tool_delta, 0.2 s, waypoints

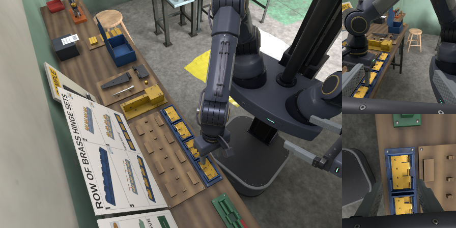R 95 730 318, 2 99 -15, -88 -5 -48, 53. L 313 523 289, -62 29 73, 77 4 64, 110. Base. Camera 824, -5 82 57, 100 6 0

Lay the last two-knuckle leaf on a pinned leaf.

R490486470496518498533 L500500500500500500500 B500500500
